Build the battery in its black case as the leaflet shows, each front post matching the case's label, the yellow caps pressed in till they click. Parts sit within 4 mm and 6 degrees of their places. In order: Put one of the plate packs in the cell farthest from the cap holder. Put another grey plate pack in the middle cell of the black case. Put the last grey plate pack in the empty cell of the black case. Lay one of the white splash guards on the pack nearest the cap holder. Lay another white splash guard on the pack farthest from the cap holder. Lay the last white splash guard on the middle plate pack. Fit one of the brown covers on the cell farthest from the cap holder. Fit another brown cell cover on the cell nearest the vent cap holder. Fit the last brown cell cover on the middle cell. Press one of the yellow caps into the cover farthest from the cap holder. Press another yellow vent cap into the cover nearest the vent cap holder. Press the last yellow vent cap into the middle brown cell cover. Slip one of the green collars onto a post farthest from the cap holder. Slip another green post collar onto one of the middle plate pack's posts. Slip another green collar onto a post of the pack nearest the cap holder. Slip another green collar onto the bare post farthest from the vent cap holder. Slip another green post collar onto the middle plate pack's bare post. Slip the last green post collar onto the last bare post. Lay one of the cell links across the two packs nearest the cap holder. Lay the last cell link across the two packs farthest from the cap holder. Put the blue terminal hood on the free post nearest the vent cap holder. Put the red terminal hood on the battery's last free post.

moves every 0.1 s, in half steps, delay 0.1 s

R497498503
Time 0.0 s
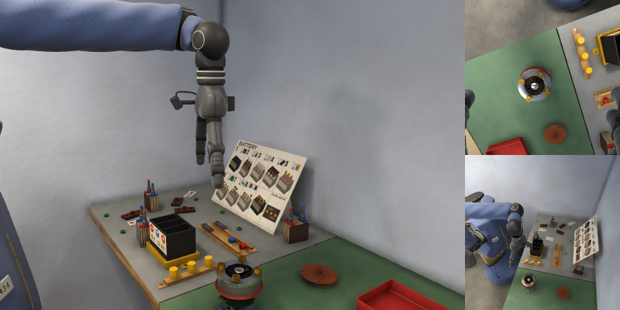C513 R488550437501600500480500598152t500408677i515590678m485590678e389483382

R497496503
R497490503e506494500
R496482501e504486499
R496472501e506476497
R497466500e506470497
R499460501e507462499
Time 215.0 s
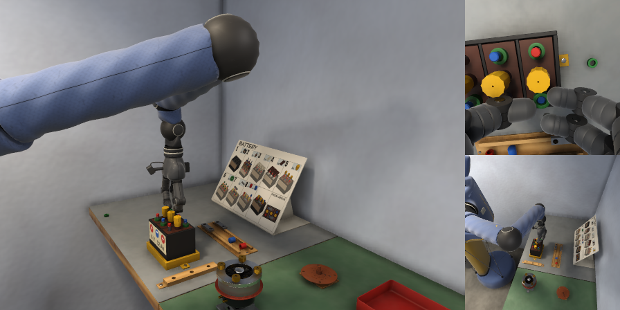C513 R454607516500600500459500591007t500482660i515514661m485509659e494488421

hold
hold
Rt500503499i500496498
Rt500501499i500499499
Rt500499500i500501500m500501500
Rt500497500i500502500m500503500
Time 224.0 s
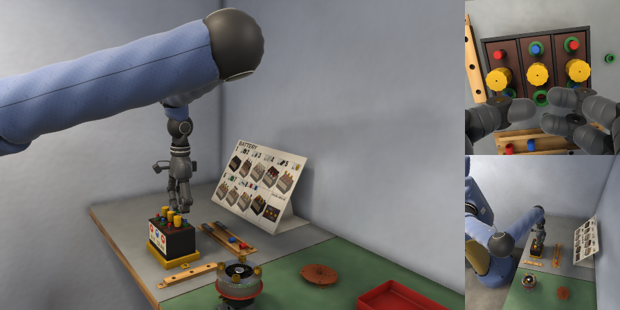C513 R461604507500600500459500591007t500482659i515514661m485509659e495488409

hold
hold
R499500501
R499502501
R497504503
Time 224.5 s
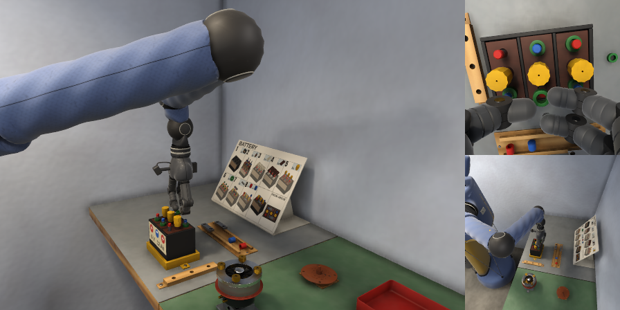C513 R461605507500600500459500591007t500482659i515514661m485509659e495488409

R496506501
hold
R494502497
hold
R493500498
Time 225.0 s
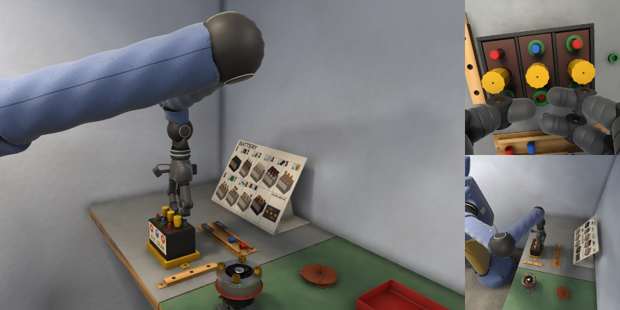C513 R460607507500600500459500591007t500482659i515514661m485509659e496489410

R494500500
R497502500
R497504500
R497504500
R497502500
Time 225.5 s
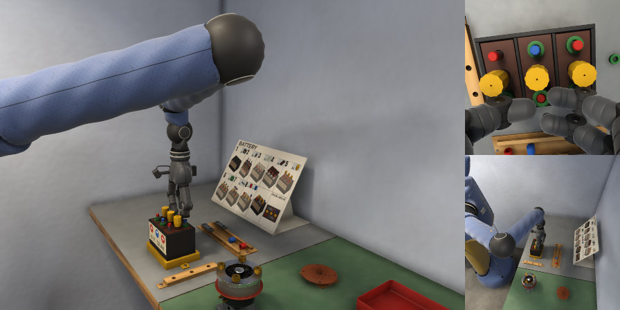C513 R460608507500600500459500591007t500482659i515514661m485509659e496490410

hold
hold
hold
Rt500502499i500497498
Rt500501500i500499500
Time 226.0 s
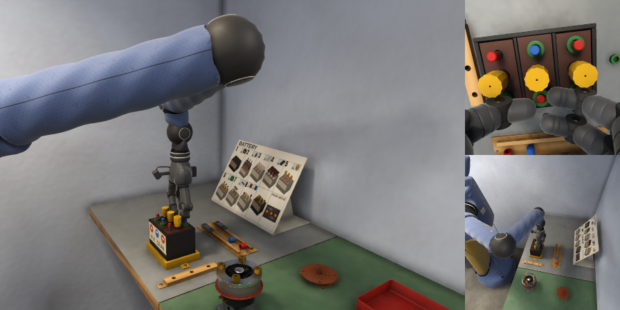C513 R460608507500600500459500591007t500482659i515514661m485509659e496490410

Rt500498500i500502500m500502500
Rt500497500i500503500m500503500
Rt500495500i500505500m500506500
Rt500489500i500512500m500516501
Rt500492500m500515501
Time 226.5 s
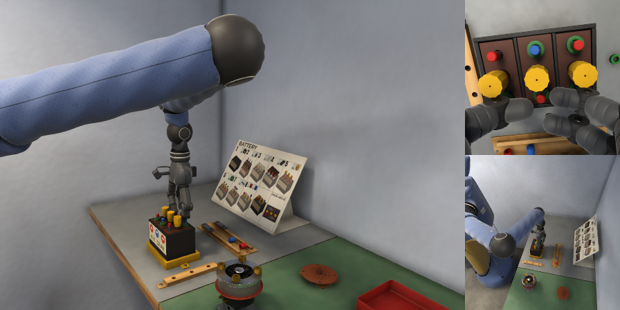C513 R460608507500600500459500591018t500476659i515519661m485515659e496490410

Ri500510499
Ri500508499m500505500
Rt500499500
Rt500499500m500501500
Rt500499500i500503501
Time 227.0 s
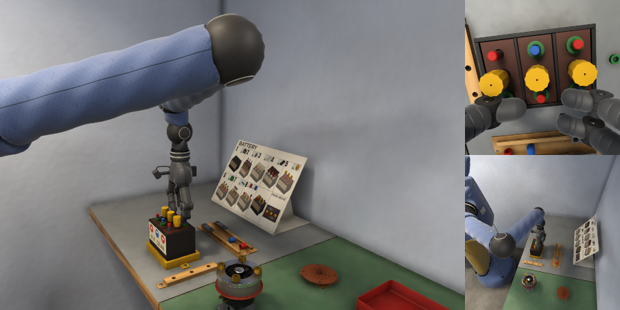C513 R460608507500600500459500591034t500471659i515529659m485526660e496490410

hold
Ri500502502
R497496500500498500500i500501502
R496488501
R489478511500490500500i500500502
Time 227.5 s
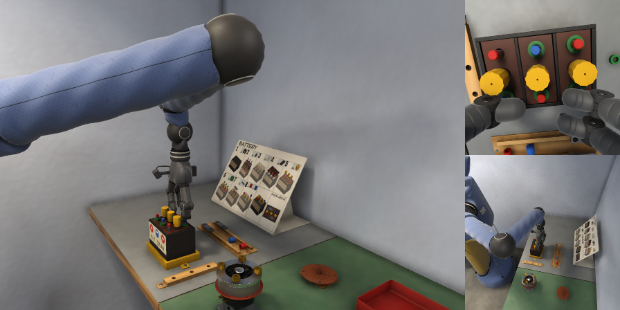C513 R460607507500600500459500591035t500471659i515530660m485527660e496490410

R476462524500476500500t500501500i500498500
R461462541500458500500e485468545
R445474559500442500500i500498499e481468572
R435500571500430500500e480482595
R435530574500426500500e483502603
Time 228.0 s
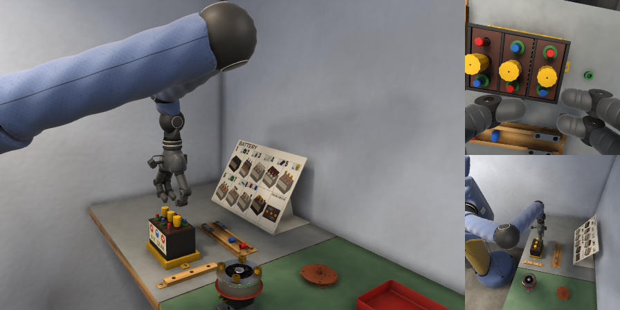C513 R451601517500600500430500572033t500472659i515528660m485527660e493483420

R441558569500430500500e486520600
R445580559501438501500e487540596
R456588546501450501500e492548581
R466586533503462500500e495550564
R474572525503474500500e498544547
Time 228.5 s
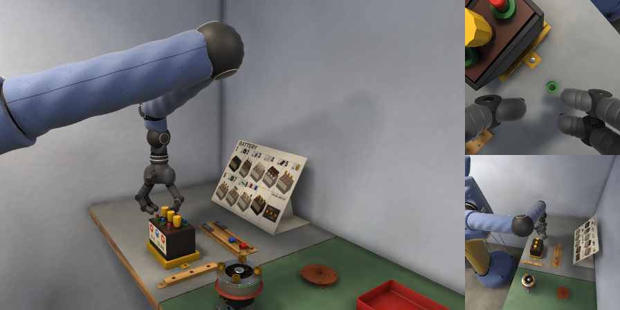C513 R438619533500600499403500524033t500472659i515528660m485527660e488488446

R481550515503484500500
R490524507501492499500
R494508500
hold
R499498499501500501500
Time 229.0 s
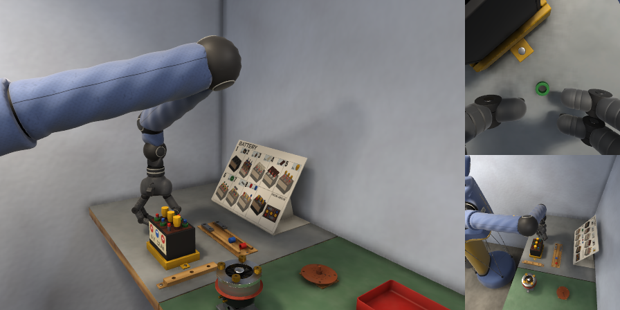C513 R435629536500600500401501513033t500472659i515528660m485527660e487494455

hold
hold
R497508503t500504500i500495500m500495500
R497520503
R496530501t500504500i500495500m500495500
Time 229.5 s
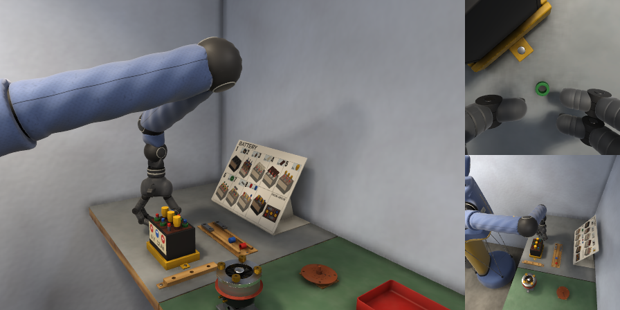C513 R435630536500600500401500513029t500473659i515525660m485525660e488495454

R497532500t500503500i500495500m500495500
R497528500t500503500i500495500m500495500
R497518500t500503500i500495500m500495500
R496508499t500503500i500495500m500495500
Rt500504500i500495500m500495500
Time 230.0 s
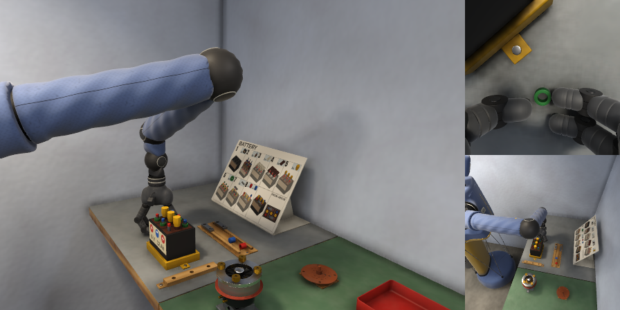C513 R435637536500600500401500513017t500478659i515518660m485517660e488500457

R497498500t500504500i500495500m500495500
Rt500504500i500495500m500495500
Rt500504500i500495500m500495500
Rt500500499i500500499m500495500
Rt500501499i500498499m500500499
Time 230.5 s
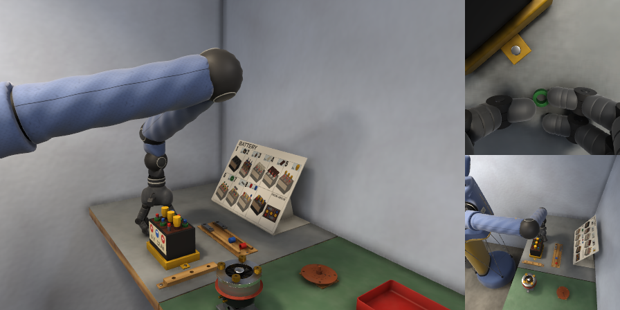C513 R435638536500600500401500513008t500482660i515514661m485510660e488501457

Rt500503498i500497498m500500499
R497496500t500504498m500500499
R497494500i500496499
R497486500t500504498i500495498
R497480500m500499500e497486497
R497474500
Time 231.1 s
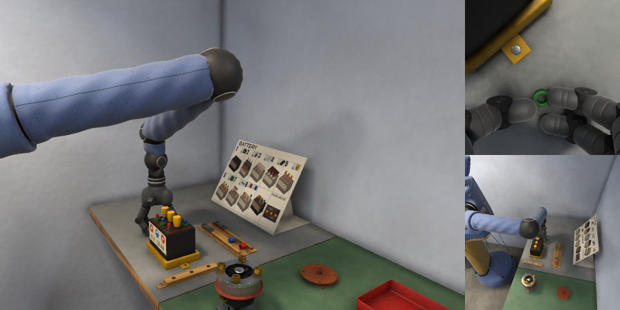C513 R435637536500600500401500513007t500482659i515514661m485509659e488500456

R497472500
R497480500
hold
R499498499
hold
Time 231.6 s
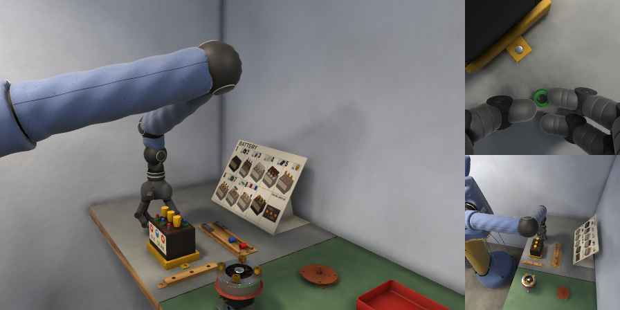C513 R435632536500600500401500513007t500482659i515514661m485508659e488497455

R499494499499498499500
R499486493500492500500
R500472486500482500500
R507446470500464500500
R513420459500448500500e504444441
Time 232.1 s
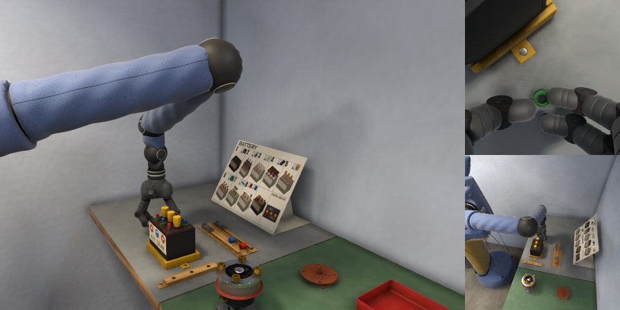C513 R435630535500600500400500507007t500482659i515514661m485508659e488495453

R516400448500434500500e502430422
R516394442499428501500e501430415
R518400441499422501500e500436411
R519414439499420501500e498448412
R519440437499418501500e501466415
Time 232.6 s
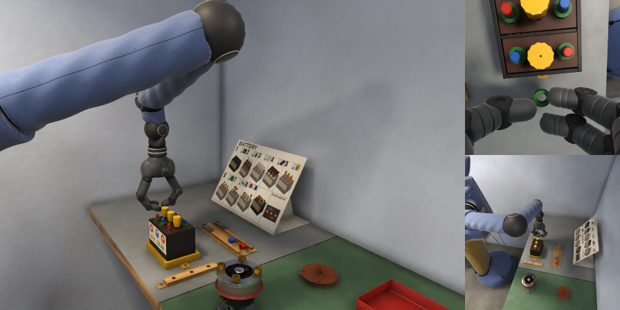C513 R440606522500600501413500451007t500482659i515514661m485508659e488478434

R522464434499416501500e505482419
R522484431499414499500e508496422
R522494431499412499500e509504424
R521504430500410500500e509512424
R521510432499412501500e511516425
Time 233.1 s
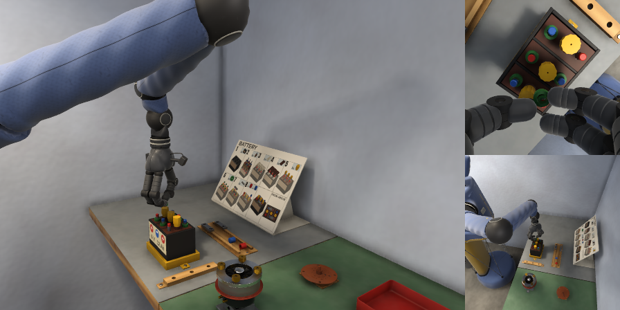C513 R447598504500600501472501404007t500482659i515514661m485508659e489473412

R518520438499420501500e511524436
R516526448500432500500e509528446
R509522463500452500500
R503514477499472499500
R500506492499488499500
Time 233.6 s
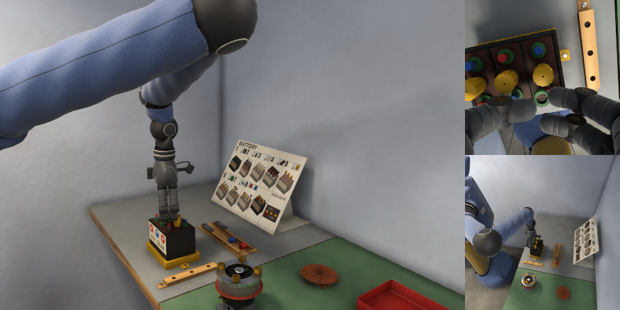C513 R452603489499600501536501407007t500482659i515514661m485508659e491477397

hold
hold
hold
R496500499
R496502499t500503499i500494497
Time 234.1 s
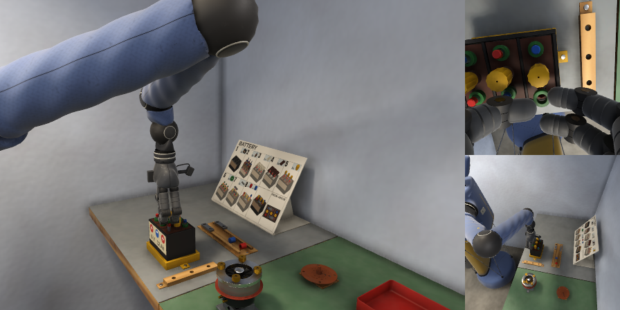C513 R452605488500600500541500409007t500482659i515514661m485508659e492478396

R496506499
R497506500
R499504501
hold
R499500501
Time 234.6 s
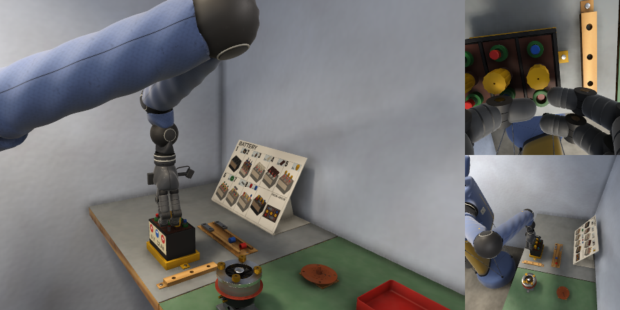C513 R452606488500600500541500409007t500482660i515514661m485508659e492479397

hold
R499500501
R497502500
R497504500
R497504500
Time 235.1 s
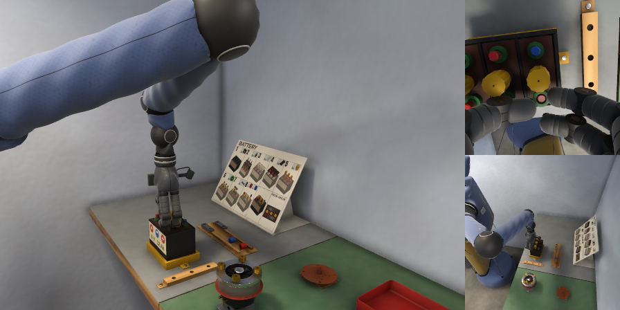C513 R452607488500600500541500409007t500482660i515514661m485508659e492479397

hold
hold
hold
Rt500502499i500497499
Rt500499500i500499500
Rt500498500i500502500m500502500
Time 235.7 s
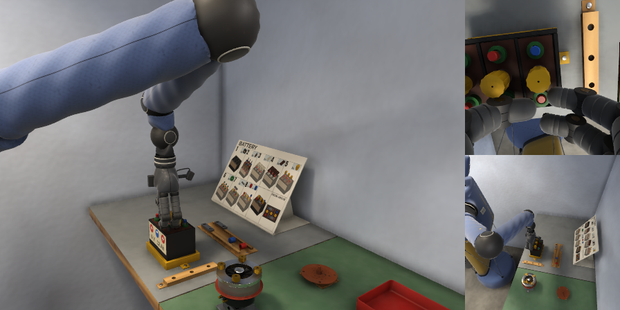C513 R452608488500600500541500409007t500482660i515514661m485508659e492480398

Rt500497500i500503500m500503500
Rt500494500i500507500m500510501
Rt500487501i500514500m500518501
Rt500483502i500520502m500525504
Rt500482508i500519507m500522508
